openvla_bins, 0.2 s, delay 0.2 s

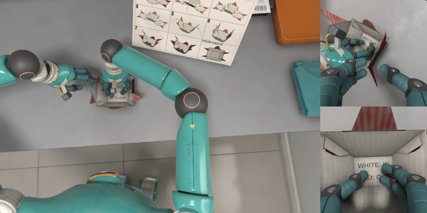R -167 -58 960, -8 49 87, -100 -1 -8, 21, tips 0 -18 146, 12 23 149, -12 17 147. L -259 -75 822, 34 13 93, -85 47 24, 23, tips 0 20 146, 12 -20 147, -12 -19 147. Base. Camera 1772, 0 -21 -98

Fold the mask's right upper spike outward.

129 129 133 129 129 129 38 128 128 128 128 128 128 128 128 128 132 135 126 153 125 181 46 128 128 128 128 128 128 128 128 128 128 128 128
